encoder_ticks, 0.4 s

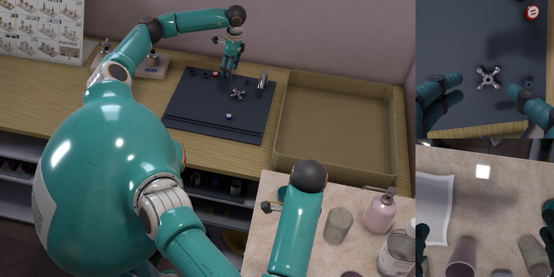R joints 10 94 42 127 -67 111 166, 303 -383 254, 0 1 -100, 50 87 0, 126, tips 0 -75 146, 12 74 147, -12 74 147. L joints 78 70 -43 81 -97 100 63, 556 376 127, -2 0 -100, 80 60 -1, 50, tips 0 34 145, 12 -33 146, -12 -33 147. Torso joints 425. Base. Camera -128 -790 1187, 31 61 -73, 90 -44 1
2162,3123,2521,3495,1281,3313,3938,126,0,-75,146,12,74,147,-12,74,147,2940,2848,1553,2967,946,3188,2768,50,0,34,145,12,-33,146,-12,-33,147,425,0,0,2048

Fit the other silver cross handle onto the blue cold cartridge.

2161,3122,2521,3495,1281,3313,3938,126,0,-75,146,12,74,147,-12,74,147,2904,2775,1519,2918,889,3106,2808,50,0,34,145,12,-33,146,-12,-34,146,425,0,0,2048
